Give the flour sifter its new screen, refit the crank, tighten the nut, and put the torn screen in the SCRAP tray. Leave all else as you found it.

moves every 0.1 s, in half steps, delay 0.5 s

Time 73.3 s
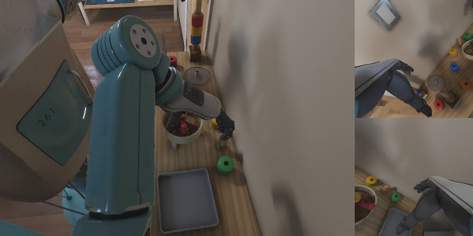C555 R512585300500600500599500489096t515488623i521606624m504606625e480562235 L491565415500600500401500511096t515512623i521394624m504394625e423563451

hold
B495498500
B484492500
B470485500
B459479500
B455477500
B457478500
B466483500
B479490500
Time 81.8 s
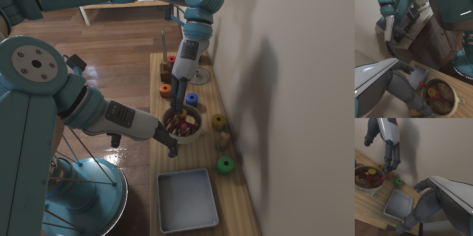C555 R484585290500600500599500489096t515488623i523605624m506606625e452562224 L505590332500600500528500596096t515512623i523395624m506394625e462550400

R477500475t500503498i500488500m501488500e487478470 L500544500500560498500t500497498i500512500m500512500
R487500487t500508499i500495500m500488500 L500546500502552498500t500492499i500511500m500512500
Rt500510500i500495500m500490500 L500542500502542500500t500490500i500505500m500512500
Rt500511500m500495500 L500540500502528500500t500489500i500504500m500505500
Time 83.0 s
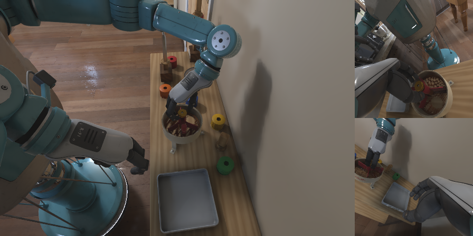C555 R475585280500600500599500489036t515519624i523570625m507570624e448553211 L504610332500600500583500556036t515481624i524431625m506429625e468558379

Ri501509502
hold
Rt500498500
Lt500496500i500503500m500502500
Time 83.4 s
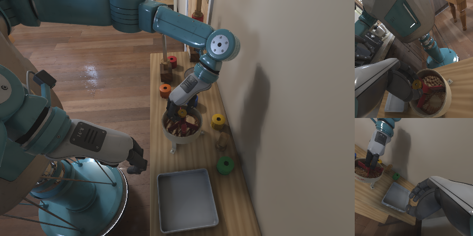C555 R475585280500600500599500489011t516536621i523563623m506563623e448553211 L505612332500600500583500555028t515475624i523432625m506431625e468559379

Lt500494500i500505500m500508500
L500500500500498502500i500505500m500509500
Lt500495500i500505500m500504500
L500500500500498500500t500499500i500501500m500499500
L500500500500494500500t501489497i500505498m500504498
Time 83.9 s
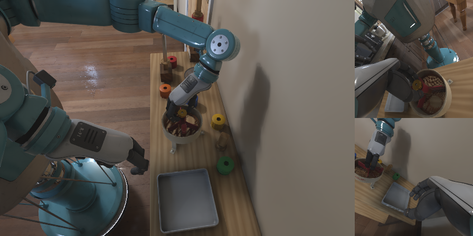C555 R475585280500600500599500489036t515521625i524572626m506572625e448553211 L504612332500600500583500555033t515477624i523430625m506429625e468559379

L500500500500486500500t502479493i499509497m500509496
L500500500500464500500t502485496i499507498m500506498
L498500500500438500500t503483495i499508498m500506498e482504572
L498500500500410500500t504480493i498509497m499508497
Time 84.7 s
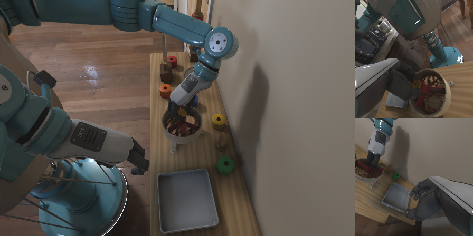C555 R475585280500600500599500489036t515522624i524572626m506572625e448553211 L505612332500600500575500566019t514470624i524436625m507437624e467560383

L496498498498408500500
L494498495498414500500i496516494m499511495
L493498495498416500500t511472488
L493498493500414500500t511473489i496516494m500509496
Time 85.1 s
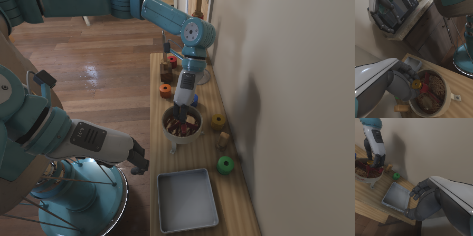C555 R475585280500600500599500489036t515522624i524572626m506572625e448553211 L505612333500600501512499599015t507468623i525437625m506438624e459560403

L495498491500410500500
L495498491498400498500
L497498490498388498500
L499498488500380500500e550522411
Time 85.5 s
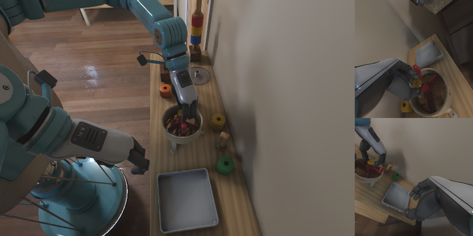C555 R475585281500600500599500489036t515522624i524572626m506572625e448553211 L505612333500600501447499585015t512468623i525436625m506440624e453557413

L501498488500376500500e550520395
L501498488502376498500t504472488i498515495m500509495e545510388
L503500488502378498500e543474384
L505500491502378500500e536444391
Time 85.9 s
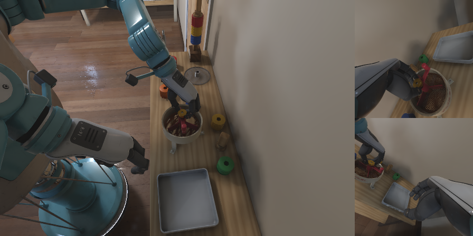C555 R475585281500600500599500489036t515522624i524572626m506572625e448553212 L505612334499600500406499533016t514468623i523435625m506440624e455559410

L505498493502378500500t508473489i498516495m500511495e526436396
L505498494502376500500t510473489e515440401
L504498496502378498500e506448410
L506498499502400498500e499464434
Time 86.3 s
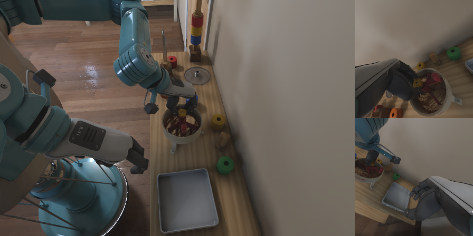C555 R475584281500600500599500489036t515522624i524572626m506572625e448553212 L504612333499600499415499448016t513469623i523435625m506441623e464563391

L506498499500428500500t511473489e497474451
L506498501500448500500e497468459
L506498501500472498500t511474490i496515495
L508498503500490498500
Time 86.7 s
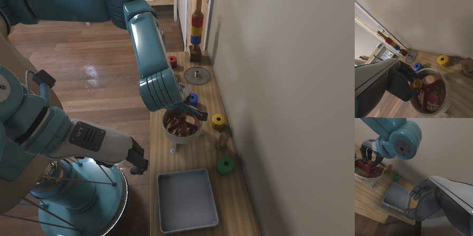C555 R475585280500600500599500489036t515522624i524572626m506572625e448553211 L504612333499600500486499401015t510467623i525436625m506439623e470551370

Lt509476490m499509496
hold
Lt506484495i498510497m500506498
Lt501496499i500503499m501501499
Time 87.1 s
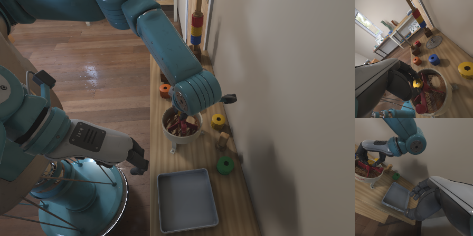C555 R475585280500600500599500489036t515522624i524572626m506572625e448553211 L504612332499600500543500410015t512468623i526435625m506440623e469544359

L506498505500502500500t500501500i500499500m501499500
L506500503500506500500t500501500i500499500m501499500
L506500503500516498500t501501500i500498500m500498500e500486500
L506498503500542498500t501502500i500498500m500498500
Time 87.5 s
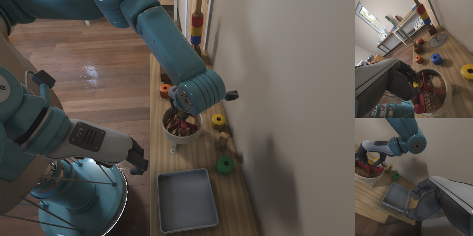C555 R475585280500600500599500489036t515522624i524572626m506572625e448553212 L504612332500600500547500412015t513468623i524435625m505441623e469543358

L506498503502570500500t502507500i500494500m500493500
L506498503502596500500t502507500i499496500m501492501
L504498502500614500500i499498500m501492502
L500498500500622500500t501501501i499501500m500496501
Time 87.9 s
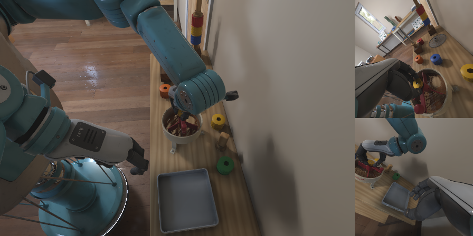C555 R475585280500600500599500489036t515522624i524572626m506572625e448553212 L504612332499600500545500411019t512470624i525433626m506439624e469543358

L500500500500624500500m500500501
L500500500500622500500i500501500m500501500
L498500500500622500500
L498500500500622500500
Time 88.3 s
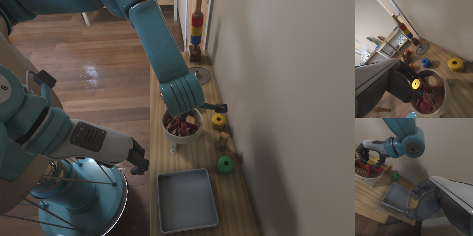C555 R475585280500600500599500489036t515522624i524572626m506572625e448553212 L505612332500600500501500400031t514476624i525428626m506432624e469537363

L498500500498622502500e463508611
L500500502498620502500
L502500502498612500500
L502498502498584498500
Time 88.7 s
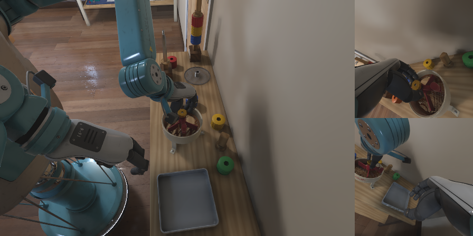C555 R475585280500600500599500489036t515522624i524572626m506572625e448553211 L505612332500600500422500437033t515477625i524429626m507429626e467530379

L502498500498558500500e489480511
R500500500 L502500500500546502500
L502500500500544500500
L504502502500542500500e498490496
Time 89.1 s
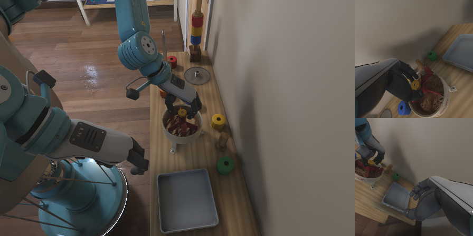C555 R475585280500600500599500489036t515522624i524572626m506572625e448553211 L504612332499600500402499521033t515477625i524429626m507429625e460531400

L506500503500544500500e501524512
L502500500500548500500e498566532
L500500500500550500500e498580532
L500500502500550500500e500578520
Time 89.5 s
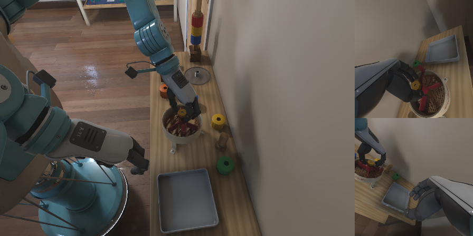C555 R475585280500600500599500489036t515522624i524572626m506572625e448552211 L504612332500600500425500566033t515477625i524429626m507429625e457527404

L498500500500552500500e503572506
L500502500500570500500e514580483
L502502500500594500500e527574453
L500502500500612500500
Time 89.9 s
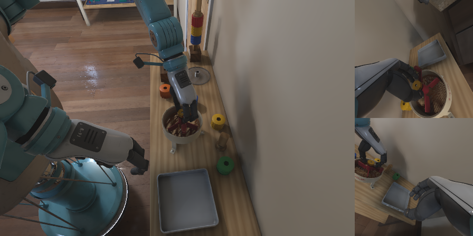C555 R475585280500600500599500489036t515522624i524572626m506572625e448553212 L505612332500600500450500587033t515477625i524429626m507429625e457532406

L500500498500620498500
L500500498500610498500
L498500498502592500500e530494395
L500500498502560500500
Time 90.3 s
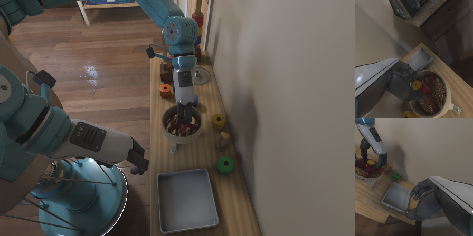C555 R475585281500600500599500489036t515522624i524572626m506572625e448553212 L504612332500600500490500599033t515477625i524429626m507429625e458548407

L500498498504528498500
hold
Lm500497501
hold
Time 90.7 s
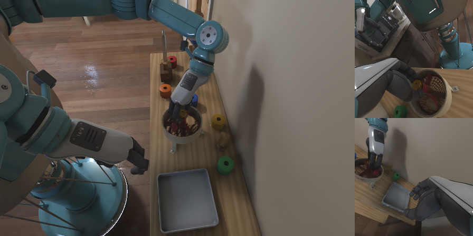C555 R475585280500600500599500489036t515522624i524572626m506572625e448553212 L505612332500600499565501576032t515477625i524429626m507430625e466556388

hold
Lt500496500i500504500m500503500
L500500500500498498500t500494500i500506500m500505500
L500500500500494498500t500494500i500506500m500505500
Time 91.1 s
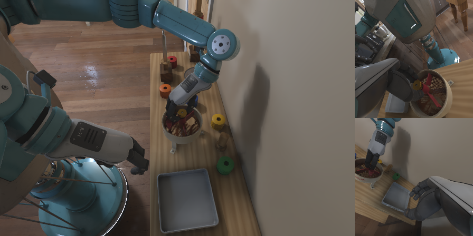C555 R475585281500600500599500489036t515522624i524572626m506572625e448553212 L504612332499600499583501555032t515477625i524429626m507431625e468555379

L502500500500488500500t500499500i500506500m500505500
L500500500500464500500t501496499i500501500m500501500e494494540
L500500500500438500500t501488497i499504498m500503498
L500500502500410500500t502480494i499507497m499506497
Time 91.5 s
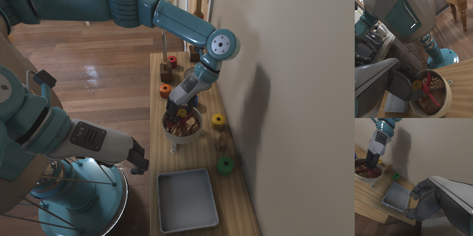C555 R475585281500600500599500489036t515522624i524572626m506572625e448553212 L504612332500600500583500556029t515475625i524431626m507432625e468555379

L500500502500390500500t504477492i498509497m499508496e457488610
L498498500498388500500t505476492i498511497m499509496
L498498500498396500500t505476492i498512496m500510496e459462576
L498498498498406500500
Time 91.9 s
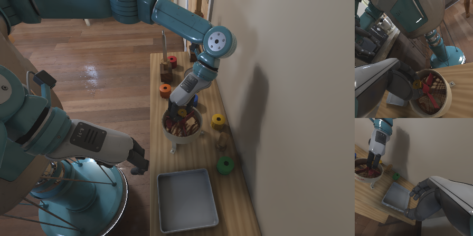C555 R475585280500600500599500489036t515522624i524572626m506572625e448553212 L505612332500600501571499570022t514473625i524436626m507436625e468554383

L498498498498420500500m500509496
L498498498498430500500e488456515
L496498498498434500500
L496498498498432500500e495490506
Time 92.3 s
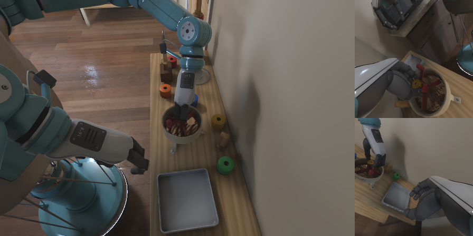C555 R475585281500600500599500489036t515522624i524572626m506572625e448553212 L505612333500600502504498600018t513470624i524436625m506437624e460552403

L498498496500428500500
L498498496500426498500
L498498496500414498500
L500498496498396498500
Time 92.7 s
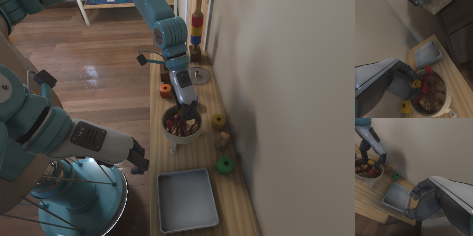C555 R475585281500600500599500489036t515522624i524572626m506572625e448553212 L505612333499600501449498586018t513470624i524437625m506438624e456543410

L500498496500382498500e543510426
L500498496500376498500t507476491
L502498496500376498500e544510394
L502498496500376498500
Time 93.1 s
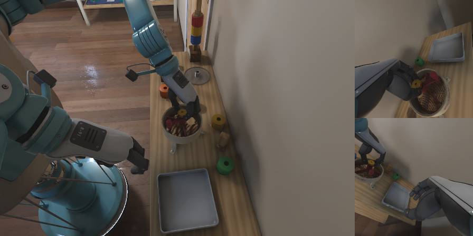C555 R475585281500600500599500489036t515522624i524572626m506572625e448553212 L505612333499600501413499549018t513470624i524436625m506437624e456542410

L502498496502376500500e529502391
L502498496502376500500e519472389
L504498498502376500500e509468398
L506498499502376498500e504496414
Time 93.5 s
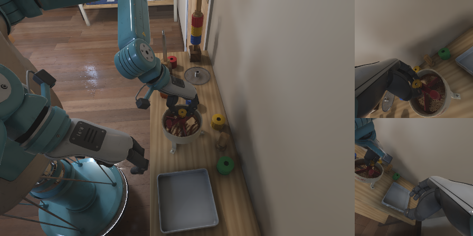C555 R475585281500600500599500489036t515522624i524572626m506572625e448553212 L504612333499600499406499467018t513470624i524436625m506437624e463545397

L504498498502386498500e500508430
L504498500502406500500e498502443
L504498500500436500500e496492463
L504498502500470498500
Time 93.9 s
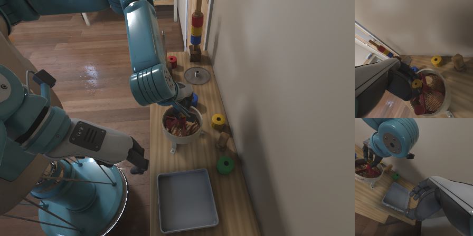C555 R475585280500600500599500489036t515522624i524572626m506572625e448553212 L504612333499600499467499406018t514470624i524436625m506437624e469545376

L504498502
hold
hold
Lt503488496i499507498m500504498
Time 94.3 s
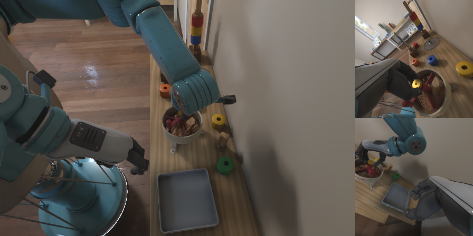C555 R475585280500600500599500489036t515522624i524572626m506572625e448553212 L504612332500600500540500408018t514470624i524436625m506437624e470544361

Lt500501500i500501500m500501500
L504498502500504500500i500499500m500499500
L504498502500512500500t500501500i500498500m500498500
L504498500500536500500t500501500i500498500m500498500
L502498500500562500500t501502500i500497500m500497500
L502500500500592500500t501505500i500496500m500495500e498460534
L500500500500612500500t501504500m500494500
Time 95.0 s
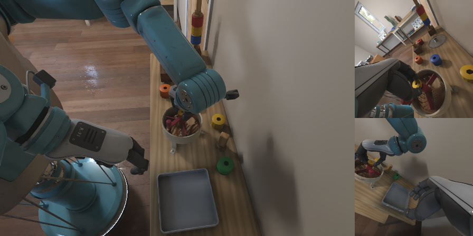C555 R475585280500600500599500489036t515522624i524572626m506572625e448553212 L504612332500600500546499411020t514471624i524436625m506437624e469543359

L500500500500620500500m500496501
L500498500500622500500m500499501e488458573
L498500500500622500500
L498500500500622500500e478470584
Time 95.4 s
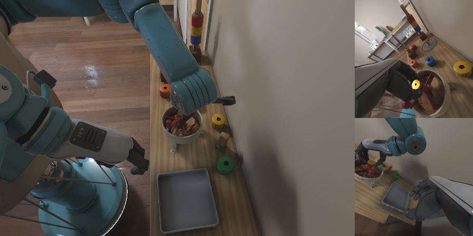C555 R475585280500600500599500489036t515522624i524572626m506572625e448553212 L505611332500600499522499403025t514473624i524433625m506434624e469541361

L498500500500620500500e472492604
L498500500500620502500
L500500502498622502500
L500502502498618500500e463498576
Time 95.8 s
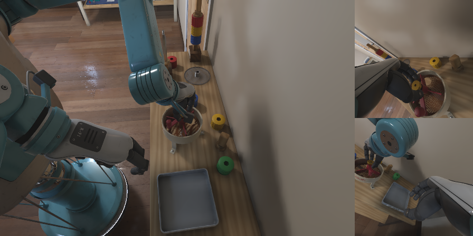C555 R475585280500600500599500489036t515522624i524572626m506572625e448553212 L505612333500600500441500419033t515477624i524430625m506428625e468532373

L502500502498590500500
L504498500498562500500
L502500500498548500500
L502500502500546500500
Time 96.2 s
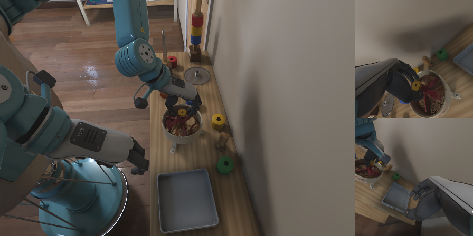C555 R475584281500600500599500489036t515522624i524572626m506572625e448553212 L505611332499600501400499495032t515477624i524430625m506429625e463529393

L504500502500544500500e500496496
L504500498500546500500e500538520
L502500500500550500500e500576534
L500500502500552500500e498584532
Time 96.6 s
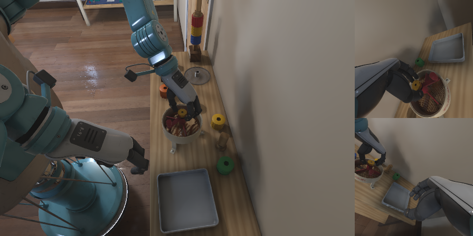C555 R475585280500600500599500489036t515522624i524572626m506572625e448553212 L504612332499600501419499559032t515477624i524430625m506429625e457527403

L498500502500554500500e502580516
L498502500500558500500e506574501
L502500500500576500500e517576476
L500502500500598500500
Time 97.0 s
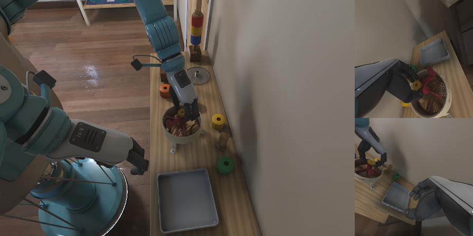C555 R475585280500600500599500489036t515522624i524572626m506572625e448553212 L505612332500600501443499582032t515477624i524430625m506429625e457528404

L500502500500614500500
L500500498500620498500
L500498498500606498500
L500500498502586500500
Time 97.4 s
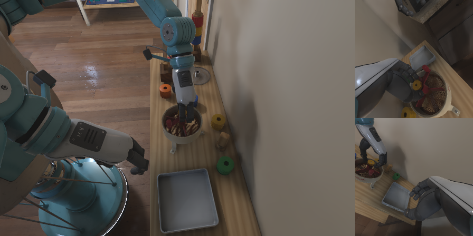C555 R475585280500600500599500489036t515522624i524572626m506572625e448553212 L505611332499600501479499598032t515477624i524430625m506429625e457545408

L500498498502554500500
hold
hold
L502500502
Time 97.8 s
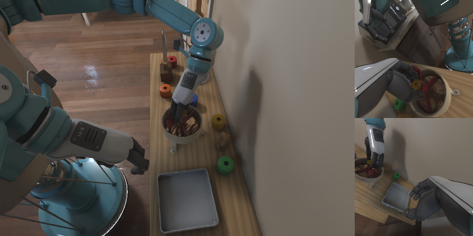C555 R475585281500600500599500489036t515522624i524572626m506572625e448553212 L505612333500600500553500585032t515477624i524430625m506429625e465555393

L502500500502500498500
hold
Lt500496500i500504500m500504500
Lt500491500m500505500
